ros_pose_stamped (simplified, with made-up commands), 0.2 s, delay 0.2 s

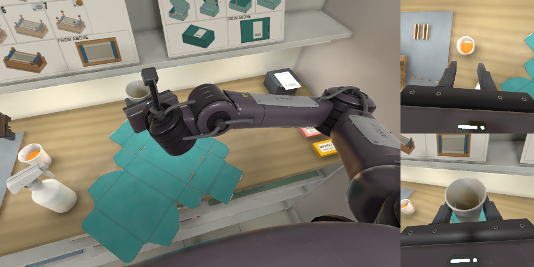R 520 26 302, 89 27 -36, 29 -96 0, 53. L 532 387 257, 43 24 -87, 2 -97 -26, 39. Base. Head -16 54. Camera 126 -18 654, 56 -16 -81, -28 -96 0
right_pose: {position: {x: 0.5205, y: 0.0260, z: 0.3024}, orientation: {x: -0.816, y: -0.121, z: -0.558, w: 0.083}}
right_gripper: {position: 0.0528}
left_pose: {position: {x: 0.5316, y: 0.3867, z: 0.2573}, orientation: {x: -0.967, y: 0.018, z: -0.218, w: 0.131}}
left_gripper: {position: 0.0390}
base: {forward: 0.0000, left: 0.0000, turn_left: 0.000}
head: {pan: -0.280, tilt: 0.939}

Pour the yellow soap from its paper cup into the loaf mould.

right_pose: {position: {x: 0.5436, y: -0.0561, z: 0.2722}, orientation: {x: -0.820, y: -0.087, z: -0.563, w: 0.059}}
right_gripper: {position: 0.0518}
left_pose: {position: {x: 0.5315, y: 0.3864, z: 0.2575}, orientation: {x: -0.967, y: 0.018, z: -0.218, w: 0.131}}
